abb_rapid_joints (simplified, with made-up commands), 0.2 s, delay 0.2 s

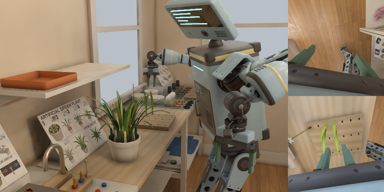R joints 113 105 -96 96 -87 95 100, 266 -639 258, 3 8 -100, -95 32 0, 31. L joints 55 133 -72 136 98 -57 45, 137 524 227, -1 2 -100, 63 -78 -2, 110. Torso joints 505. Base. Camera 517 1375 686, -9 -97 -24, -99 10 -2
T_ROB_R: MoveAbsJ [113.0,104.9,-95.7,96.3,-87.3,95.3,100.4], v10, fine, tool0;
T_ROB_R: g_MoveTo 31.2;
T_ROB_L: MoveAbsJ [55.0,133.1,-72.5,136.4,97.5,-56.9,45.2], v10, fine, tool0;
T_ROB_L: g_MoveTo 110.0;
Set_torso [504.6];
Set_base [0.0,0.0,0.0];

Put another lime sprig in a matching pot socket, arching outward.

T_ROB_R: MoveAbsJ [112.4,105.0,-96.6,96.5,-87.5,93.8,100.2], v20, fine, tool0;
